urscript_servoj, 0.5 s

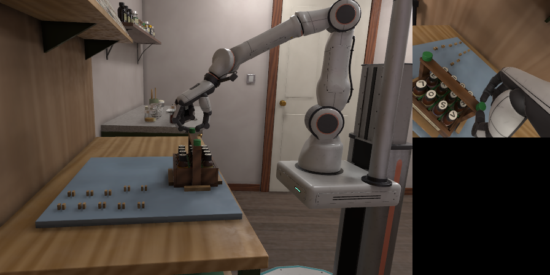R joints 16 -10 127 20 38 -57, 535 -59 156, 0 0 -100, 98 17 0, 11, tips 22 43 154, 25 87 157, 9 64 90, -15 61 80, -31 59 73. Torso joints 484. Base. Camera 626 1004 365, -13 -97 -21, -99 13 2
servoj([0.2872, -0.1706, 2.2121, 0.3428, 0.6609, -0.9940])
rq_move(234)
set_thumb([0.022, 0.043, 0.154])
set_index([0.025, 0.087, 0.157])
set_middle([0.009, 0.064, 0.090])
set_ring([-0.015, 0.061, 0.080])
set_little([-0.031, 0.059, 0.073])
set_torso([0.484])
set_base([0.000, 0.000, 0.0000])

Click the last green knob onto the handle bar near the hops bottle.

servoj([0.2661, -0.2319, 2.0236, 0.1230, 0.9183, -0.8687])
rq_move(186)
set_thumb([0.020, 0.026, 0.165])
set_index([0.021, 0.107, 0.167])
set_middle([0.009, 0.062, 0.105])
set_ring([-0.014, 0.057, 0.090])
set_little([-0.031, 0.057, 0.079])
set_base([0.000, 0.000, 0.0001])
